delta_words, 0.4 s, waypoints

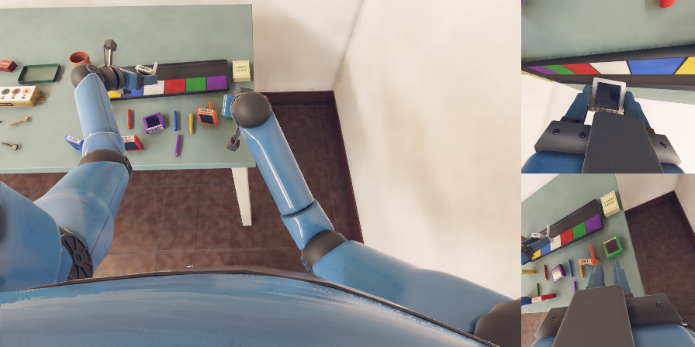R -61 583 503, -20 71 67, 97 26 2, 20. L -386 668 702, 29 64 71, -93 0 38, 59. Camera 733, 0 89 45, 100 0 0

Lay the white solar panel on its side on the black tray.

R right 0 L down 25 tipaway 0 close 11
